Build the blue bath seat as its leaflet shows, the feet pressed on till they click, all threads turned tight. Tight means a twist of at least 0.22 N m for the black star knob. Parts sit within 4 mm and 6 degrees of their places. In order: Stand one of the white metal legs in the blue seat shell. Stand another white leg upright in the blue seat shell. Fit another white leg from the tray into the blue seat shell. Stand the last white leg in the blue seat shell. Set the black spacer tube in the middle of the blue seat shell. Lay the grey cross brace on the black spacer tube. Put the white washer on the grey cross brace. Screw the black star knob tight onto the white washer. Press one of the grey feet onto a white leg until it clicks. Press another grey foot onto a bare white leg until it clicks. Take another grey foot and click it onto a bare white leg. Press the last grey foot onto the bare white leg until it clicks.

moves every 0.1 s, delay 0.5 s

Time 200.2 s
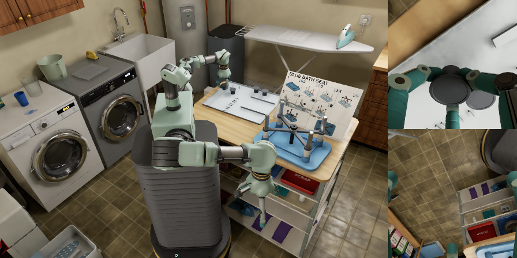C539 R539707402500600500501500600142t500418647i571541647m429541647e470634396 L533761695500600500566499575023t500517644i517488645m482490645e470700662

L518475431i455530447m547526446
L517475431
L518475431
L518476432
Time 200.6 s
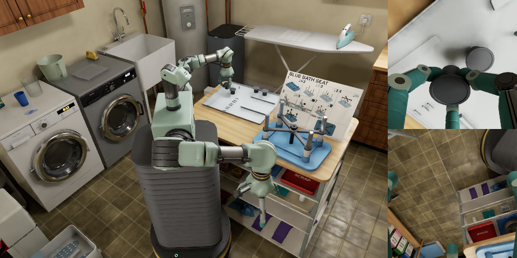C539 R539707402500600500501500600142t500418647i571541647m429541647e470634396 L537753681500600501566499575023t500517644i517488645m482490645e469699662

L518476431e534478493
L518477432e537475491
L518476431
L517476432
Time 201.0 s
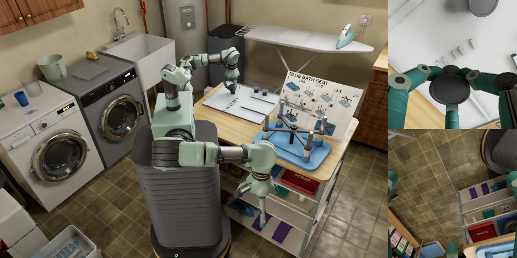C539 R539707402500600500501500600142t500418647i571541647m429541647e470634396 L544745659500600501566499575023t500517644i518488645m482489645e473697662

L517477431
L518478431
L518478431
L518478431
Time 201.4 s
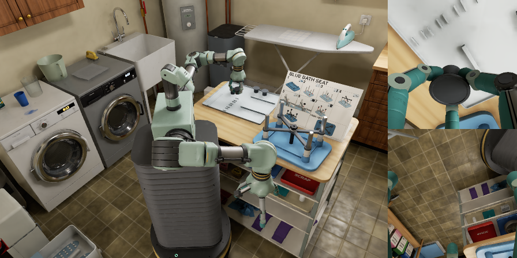C539 R539707402500600500501500600142t500418647i571541647m429541647e470634396 L552737634500600501566499575023t500517644i518489645m482489645e487688659

L518478431
L518479431
L518479431e549478458
L518480431
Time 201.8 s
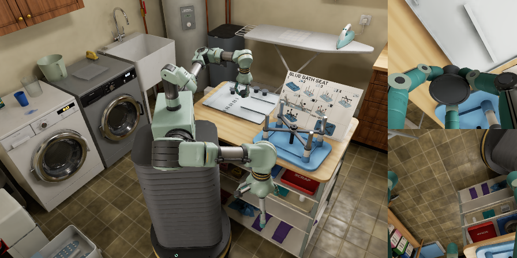C539 R539707402500600500501500600142t500418647i571541647m429541647e470634396 L557731615500600501566499575023t500517644i518489645m482489645e498682655

L518480431t500461471
L518481431
L518482432
L518483435
